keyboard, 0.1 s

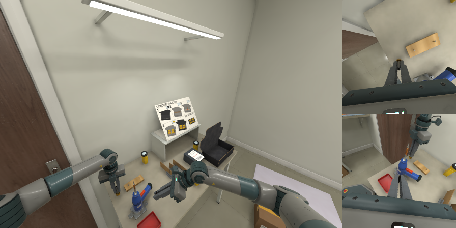R -70 601 380, -73 68 5, 7 0 100, 7. L -328 705 478, 0 100 0, 91 0 42, 11. Base. Camera 1567, 0 39 92, 100 0 0

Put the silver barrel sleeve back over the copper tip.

R> x7 L> r22 q3 x5
